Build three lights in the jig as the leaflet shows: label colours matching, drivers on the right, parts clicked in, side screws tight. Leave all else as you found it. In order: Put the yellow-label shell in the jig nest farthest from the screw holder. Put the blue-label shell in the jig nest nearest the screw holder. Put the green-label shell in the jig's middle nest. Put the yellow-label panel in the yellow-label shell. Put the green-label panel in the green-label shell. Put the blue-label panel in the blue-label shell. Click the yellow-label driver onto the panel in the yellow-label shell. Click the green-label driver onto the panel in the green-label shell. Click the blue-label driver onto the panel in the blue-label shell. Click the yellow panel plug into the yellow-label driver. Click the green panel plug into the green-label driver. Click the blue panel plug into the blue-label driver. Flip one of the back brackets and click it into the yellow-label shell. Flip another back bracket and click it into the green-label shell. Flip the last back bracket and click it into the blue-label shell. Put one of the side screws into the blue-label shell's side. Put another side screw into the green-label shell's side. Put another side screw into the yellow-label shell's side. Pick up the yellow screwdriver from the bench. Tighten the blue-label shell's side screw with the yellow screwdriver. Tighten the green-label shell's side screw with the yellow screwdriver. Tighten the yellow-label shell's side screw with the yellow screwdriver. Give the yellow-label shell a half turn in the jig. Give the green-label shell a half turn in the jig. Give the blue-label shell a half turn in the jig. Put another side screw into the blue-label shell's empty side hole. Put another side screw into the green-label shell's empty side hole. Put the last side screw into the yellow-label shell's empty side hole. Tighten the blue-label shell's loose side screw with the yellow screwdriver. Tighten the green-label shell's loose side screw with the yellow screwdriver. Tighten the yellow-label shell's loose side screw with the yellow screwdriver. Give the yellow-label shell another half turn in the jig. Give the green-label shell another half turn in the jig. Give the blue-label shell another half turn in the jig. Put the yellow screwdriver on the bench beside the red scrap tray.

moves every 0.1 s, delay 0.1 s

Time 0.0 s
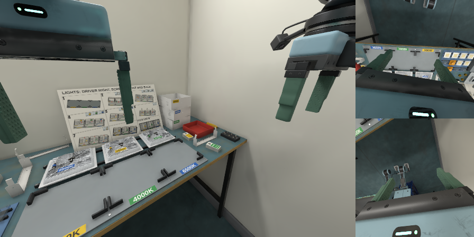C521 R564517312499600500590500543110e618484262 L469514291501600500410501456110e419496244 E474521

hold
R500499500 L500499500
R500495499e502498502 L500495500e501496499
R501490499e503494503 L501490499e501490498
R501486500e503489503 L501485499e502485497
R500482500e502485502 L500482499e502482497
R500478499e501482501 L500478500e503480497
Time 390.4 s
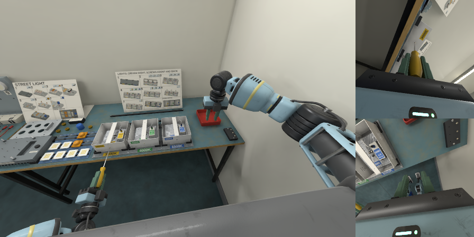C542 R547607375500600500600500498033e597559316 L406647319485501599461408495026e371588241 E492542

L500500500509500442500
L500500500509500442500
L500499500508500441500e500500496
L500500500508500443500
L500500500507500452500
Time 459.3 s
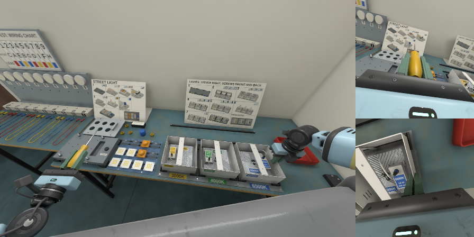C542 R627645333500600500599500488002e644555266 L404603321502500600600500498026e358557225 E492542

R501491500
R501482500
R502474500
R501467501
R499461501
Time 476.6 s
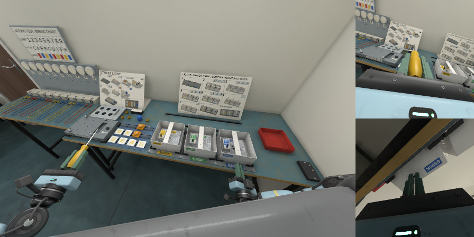C542 R581647331518500598411458516005e623591280 L404603321502500600600500498026e358557226 E492542

R501499509500501500500
R502498516
R501499514
R501500508
R501500504
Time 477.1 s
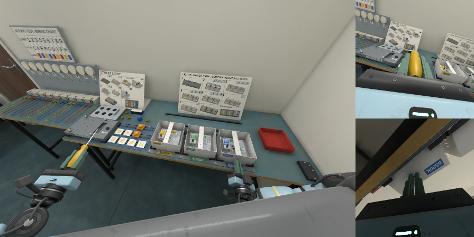C542 R581647336519500598411458517005e623590281 L404603321502500600600500498026e358557225 E492542

R501500503
R501500504
R501500504
R501500504
hold
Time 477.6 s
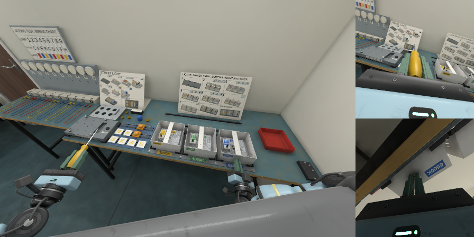C542 R582647338519500598411458517005e623590282 L404603321502500600600500498026e358557225 E492542

R501500503
hold
hold
R501500503505501523500
R501499503510501546500e502503494
R501499503511500554500
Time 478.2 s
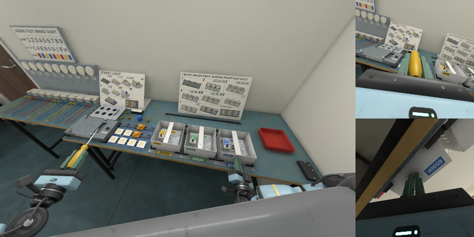C542 R582647339519500598423438515005e623590281 L404603321502500600600500498026e358557226 E492542

R501499503512500555500
R501499503512500556500e502503493
R501499503512500556500
R501499503512500556500
R501499503512500555500e502503494
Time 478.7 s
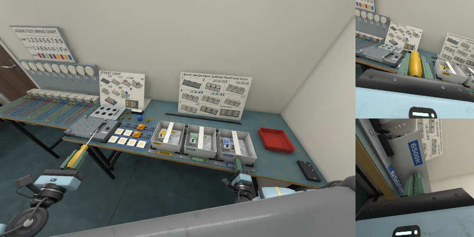C542 R582647339519500598514401498005e625592277 L404603321502500600600500498026e358557226 E492542

R501499503512500555500
R501499502511500552500
R501499500507500533500
R501499498503500512500
hold
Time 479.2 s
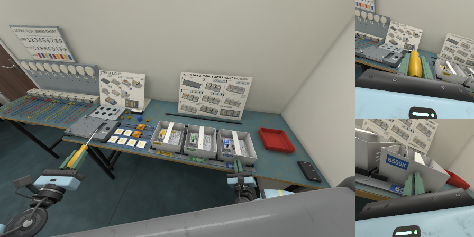C542 R582647338519500598580442485005e626593272 L405602321502500600600500498026e358556225 E492542

R500499498
hold
hold
hold
R501500501
R502500503500501500510
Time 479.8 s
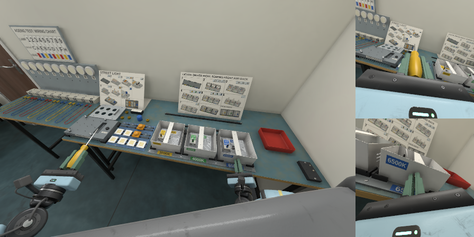C542 R582647338519500598580443485005e626594272 L405603321502500600600500498026e358557225 E492542

R502499503500501500508
hold
hold
R499500498
R498500489500500499500
R498501479499500497500e501500497
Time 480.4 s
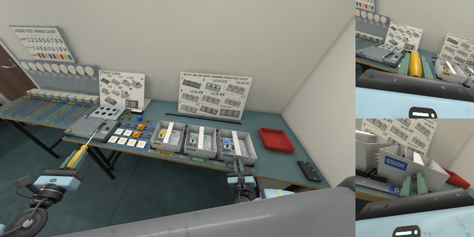C542 R582646338520500598580443484013e626593272 L405603321502500600600500498026e358557225 E492542

R507502471494504492503
R520501467489508488500
R535503465485512490500
R546504467484516495500
R552504469483519498500
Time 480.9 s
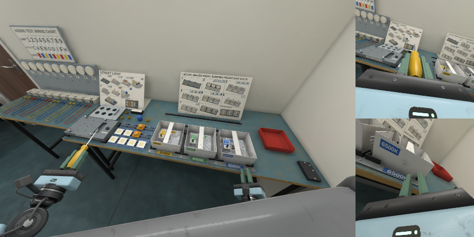C542 R593648321533514593569429486016e633588265 L405603321502500600600500498026e358557225 E492542

R554502471482521499500e518473492
R556499477482524499500
R559496485482527500500
R560494491483531503500
R559493495484534506500
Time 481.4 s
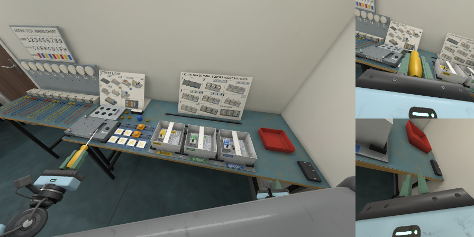C542 R620647309565537566561423483016e640575262 L405603321502500600600500498026e358556225 E492542

R558492499486537510500
R555492502490539514500
R550492504496542519500
R545492506501544522500
R538495509506544524500
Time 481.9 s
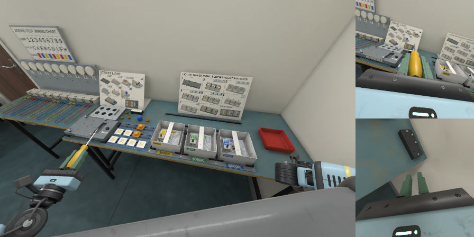C542 R651644309578562502557430457016e645559262 L405603321502500600600500498026e358556225 E492542

R533499512511542525500
R529502515516541524500
R528504517519540522500
R527508521522540520500
R527510524524538518500
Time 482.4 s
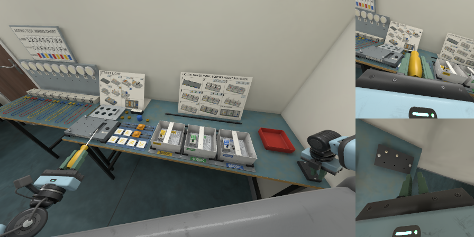C542 R669643316531592475526467409016e645555262 L405603321502500600600500498026e358556225 E492542

R524509522521532515500
R519506517516524511500
R510504508509513505500
R503502502503505501500
hold
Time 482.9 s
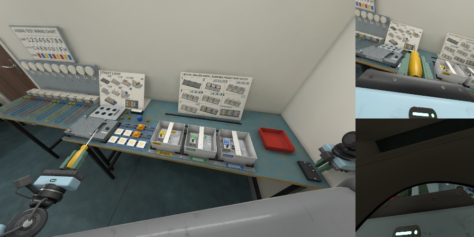C542 R680647326500600500479500402016e643560265 L404603321502500600600500498026e358556225 E492542

hold
hold
hold
R499509500500498500500
R498516501500497500500e496508508
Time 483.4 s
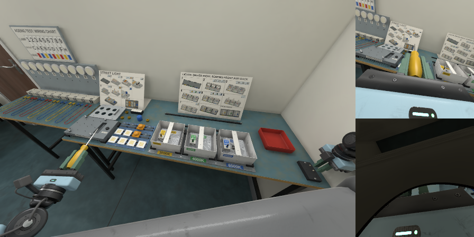C542 R680647326500600500479500402016e643560265 L405603321502500600600500498026e358556225 E492542

R498516501
R500510501
R500507499
hold
hold
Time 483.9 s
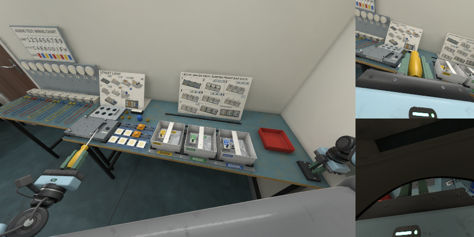C542 R679654326500600500481500402016e642564268 L404603321502500600600500498026e358557226 E492542

R500500500500500500484
hold
hold
hold
hold
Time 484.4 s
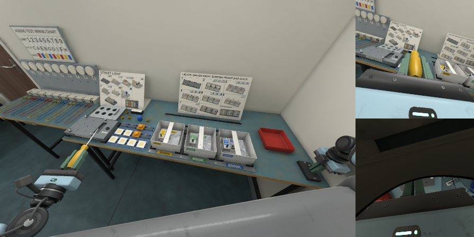C542 R679653326500600500481500402005e642564268 L404603321502500600600500498026e358557225 E492542

hold
R500492500
R500484500
R500482500
R497485500499498500500
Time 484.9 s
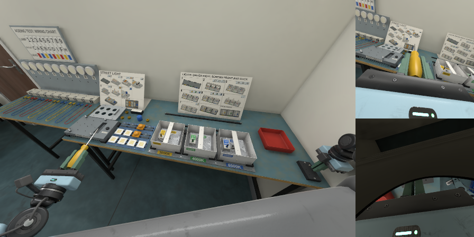C542 R679649326500600500481500402005e643562267 L404603321502500600600500498026e358557225 E492542

R486490499496486500500
R472495498492473499500
R462497497489463498500
R456497496487457497500
R455497496487455497500
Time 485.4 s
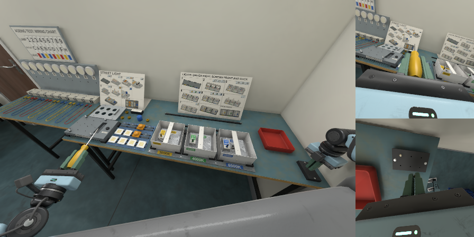C542 R666645325505599488525487404005e644558265 L404603321502500600600500498026e358557225 E492542

R457497497487454496500
R460497497487455495500
R463497497488455493500
R467496498489455492500
R468496499490455491500
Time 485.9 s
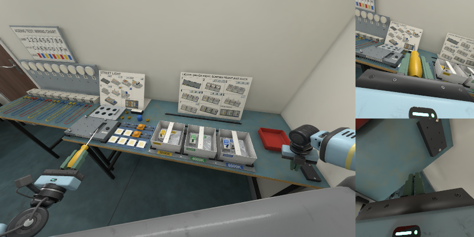C542 R645643323531593480584463461005e643559266 L404603321502500600600500498026e358557225 E492542

R467497499491455490500
R466497499491455490500
R463498500492455489500e496508507
R459499501493455488500e494511510
R454500502494455487500
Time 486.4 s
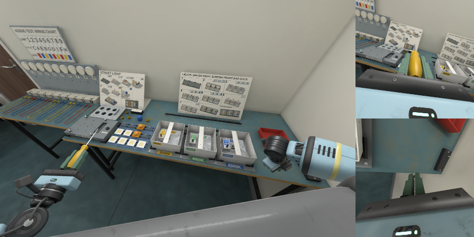C542 R625642323557582505573447542005e642563269 L404603321502500600600500498026e358557225 E492542

R450501502496456487500
R448500502498458487500
R446500503500461487500
R445499505502465487500
R445499507504468487500e478525519
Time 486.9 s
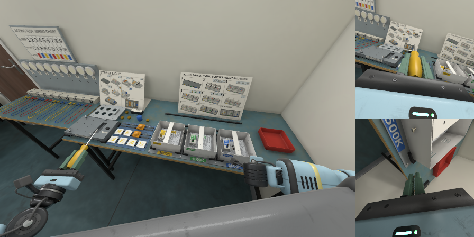C542 R597641324556569547508440579005e636574275 L404603321502500600600500498026e358556225 E492542

R444497510506471487500
R445496513508473487500
R446497516511476486500
R447497517513479486500
R451499516512482486500e463519522
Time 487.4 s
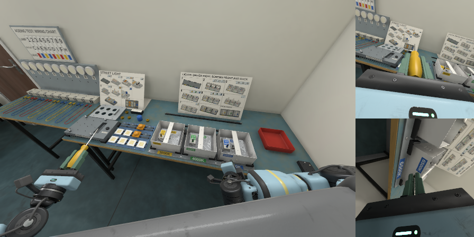C542 R567640331538546580454435560005e621588286 L404603321502500600600500498026e358557225 E492542

R455502514511485485500
R460506512511488485500e465521509
R464508510511490485500e469525498
R466510508510491484500e471527492
R467512507510492484500e471526491
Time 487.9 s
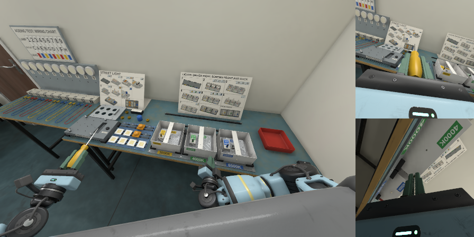C542 R544642338526518595424443531005e602600293 L404603321502500600600500498026e358557225 E492542

R471512506509493485500e473522491
R475510505508495487500e478517491
R486506503504497493500e487509494
R496503501501499498500
hold
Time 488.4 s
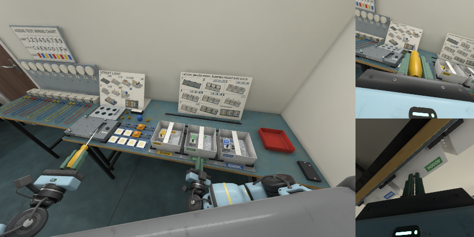C542 R532647341518500598411457517005e589610288 L404603321502500600600500498026e358557225 E492542

hold
hold
hold
R500499510e501501499
R501498518500500499500e502502497
R502498515
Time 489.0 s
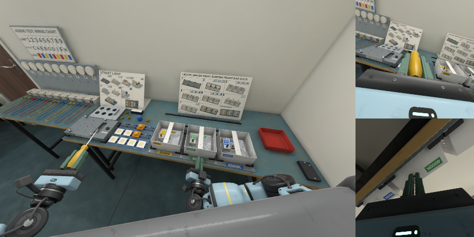C542 R532646343519500598411458517005e590610288 L405603321502500600600500498026e358557225 E492542

R501499508
R501500505
R501500504
R501500504
R501500504
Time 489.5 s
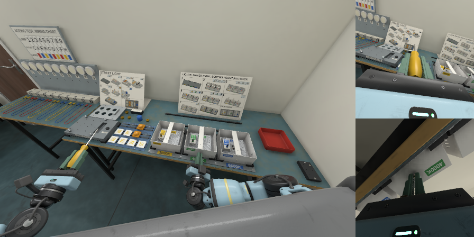C542 R532646347518500598411458517005e590610288 L404603321502500600600500498026e358557225 E492542

R501500503
R501500503
hold
R500500501
hold
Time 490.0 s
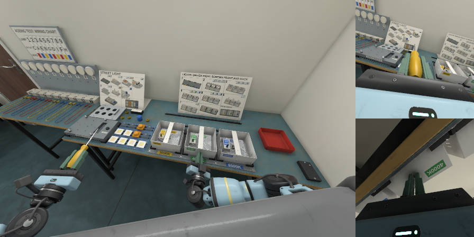C542 R533646348518500598411458517005e590609288 L404603321502500600600500498026e358557225 E492542

hold
R500500502505500523500
R501500502510501546500
R501500502511501555500e502508487
R501500502511500555500
R501500502512500555500
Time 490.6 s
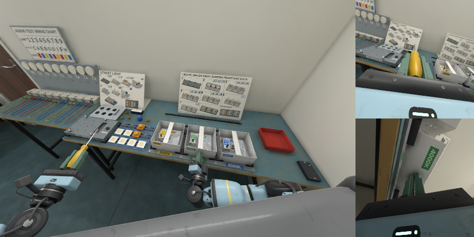C542 R533646349519500598454412509005e591612284 L405603321502500600600500498026e358557225 E492542

R502500502512500555500e501506489
R502500502511501555500
R502500503511501556500
R502500503512501556500e500506489
R502500502511500551500
